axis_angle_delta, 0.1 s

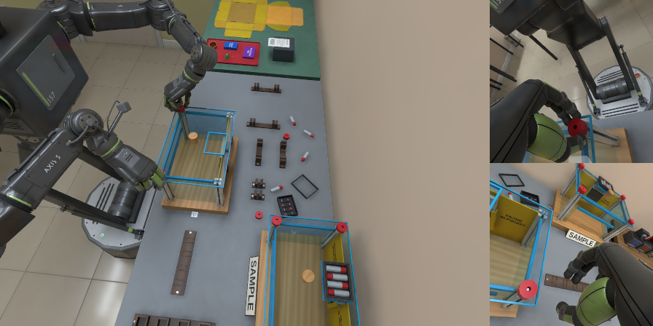R 420 -231 247, -1 1 -100, 94 -33 -1, 33, tips 14 22 124, 23 71 125, 7 71 125, -10 40 66, -22 39 60. L 422 94 213, 0 -1 -100, 94 35 0, 19, tips 17 -28 125, 23 -63 126, 6 -62 125, -10 -43 56, -22 -42 51. Base. Camera 701 -570 892, -3 55 -83, 100 9 3

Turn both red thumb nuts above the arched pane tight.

right position: 0.0 0.0 0.0; thumb: 0.0 0.0 0.0; index: 0.0 0.0 0.0; middle: 0.0 0.0 0.0; ring: 0.0 0.0 0.0; little: 0.0 0.0 0.0
left position: 0.0 0.1 0.0; rotation: 0.72 0.23 0.66 0.8; gripper: 0.5; thumb: -0.1 -0.5 -0.1; index: -0.1 0.4 -0.1; middle: 0.0 0.3 -0.1; ring: 0.0 0.1 0.0; little: 0.1 0.1 0.1
base: 0.0 0.0 0.0
